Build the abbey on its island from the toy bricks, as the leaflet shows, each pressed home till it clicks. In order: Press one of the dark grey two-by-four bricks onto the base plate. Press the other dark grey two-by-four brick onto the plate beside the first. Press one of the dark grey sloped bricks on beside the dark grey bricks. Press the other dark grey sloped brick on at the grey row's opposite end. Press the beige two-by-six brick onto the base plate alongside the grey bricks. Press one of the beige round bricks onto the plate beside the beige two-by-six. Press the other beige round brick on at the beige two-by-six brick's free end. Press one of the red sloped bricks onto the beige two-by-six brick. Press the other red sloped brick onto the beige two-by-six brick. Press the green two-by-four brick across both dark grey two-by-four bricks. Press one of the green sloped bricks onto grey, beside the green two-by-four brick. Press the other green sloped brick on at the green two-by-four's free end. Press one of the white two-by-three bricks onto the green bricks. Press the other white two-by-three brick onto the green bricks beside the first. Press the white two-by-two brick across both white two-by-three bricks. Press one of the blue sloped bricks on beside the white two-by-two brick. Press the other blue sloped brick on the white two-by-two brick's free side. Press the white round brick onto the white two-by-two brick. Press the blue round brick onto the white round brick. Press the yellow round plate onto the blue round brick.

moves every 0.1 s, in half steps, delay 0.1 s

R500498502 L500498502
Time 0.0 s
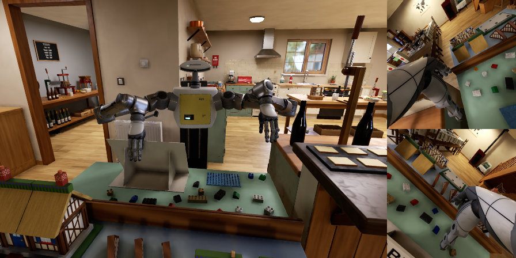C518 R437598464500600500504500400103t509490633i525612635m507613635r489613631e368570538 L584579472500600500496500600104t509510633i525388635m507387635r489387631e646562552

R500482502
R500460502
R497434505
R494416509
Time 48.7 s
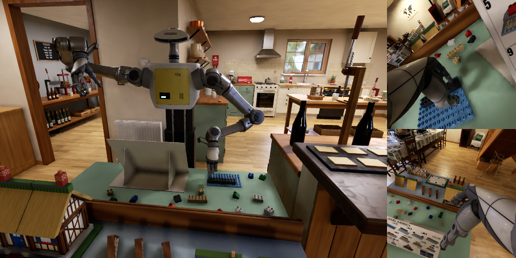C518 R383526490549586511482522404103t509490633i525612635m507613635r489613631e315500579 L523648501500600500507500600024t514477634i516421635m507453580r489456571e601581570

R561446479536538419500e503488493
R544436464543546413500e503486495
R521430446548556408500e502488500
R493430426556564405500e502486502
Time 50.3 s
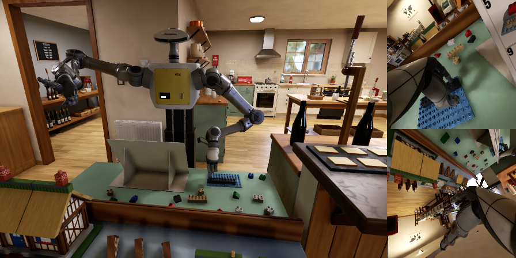C518 R360530446499498400574567498103t509490633i525612635m507613635r489613631e317491578 L524648502500600500507500600024t514477634i516421635m507453580r489456571e601581570

R444598563571566440500
R443574567567572437500
R449556570560574436500
R464546573555570439500
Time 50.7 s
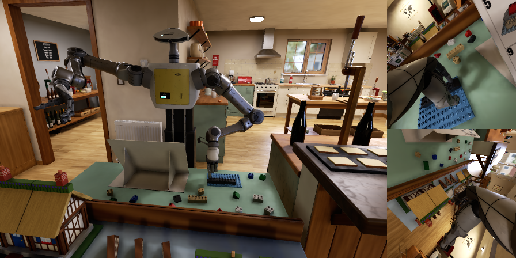C518 R346553459466554423593533482103t509490633i525612635m507613635r489613631e318489581 L524648502500600500507500600024t514477634i516421635m507453580r489456571e601581570

R480536572549564443500
R495528566544558448500
R504520560541552453500e499500516
R511514555536544458500e501506514
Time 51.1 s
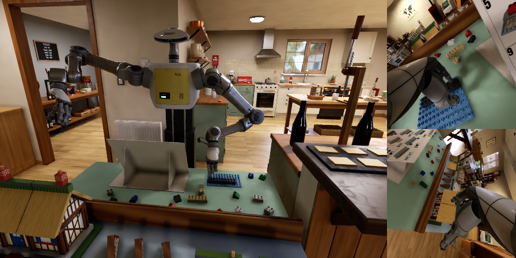C518 R341563475471589466584507446103t509490633i525612635m507613635r489613631e320486585 L524648502500600500507500600024t514477634i516421635m507453580r489456571e601581570

R517508550533538460500
R516504539528530468500
R514502530519522476500
R512500520513516483500
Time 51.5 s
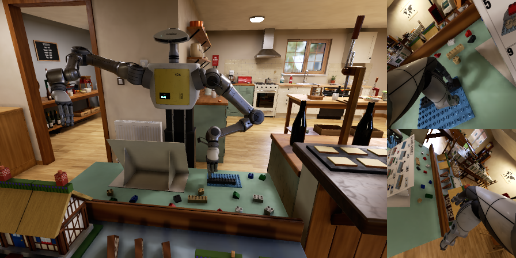C518 R344566486492599493567500425103t509490633i525612635m507613635r489613631e320487589 L524648502500600500507500600024t514477634i516421635m507453580r489456571e601581570

R509498512508508490500
hold
R502498502
hold
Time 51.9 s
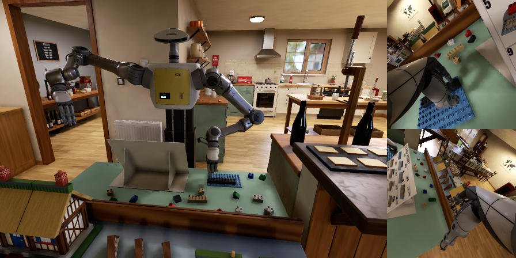C518 R346566489500600500561500421103t509490633i525612635m507613635r489613631e320486589 L524648502500600500507500600024t514477634i516421635m507453580r489456571e601581570

hold
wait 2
R502498502500502500500
R502496500
hold
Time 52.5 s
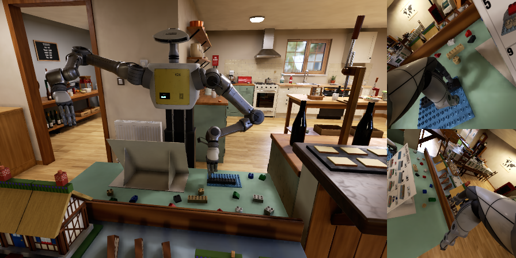C518 R346566489500600500560500420103t509490633i525612635m506613635r489613631e320486589 L524648502500600500507500600024t514477634i516421635m507453580r489456571e601581570

R502498502
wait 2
L502486500t499504500i500496500
L505472493t499507500i500493500e510488481
L514454479500504500500
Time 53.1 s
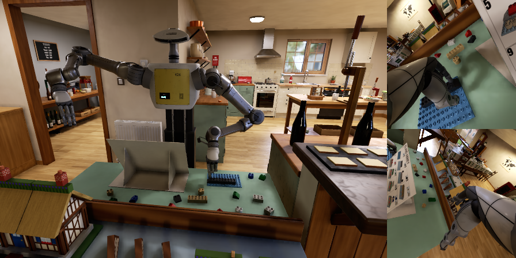C518 R347566489500600500560500420103t509490633i525612635m507613635r489613631e320486589 L524647501500600500507500600025t514478634i516421635m507453580r489456571e601581570

L525438462500506498500
L535422444500510500500
L543414430500512500500
L549412420500516500500e553394423
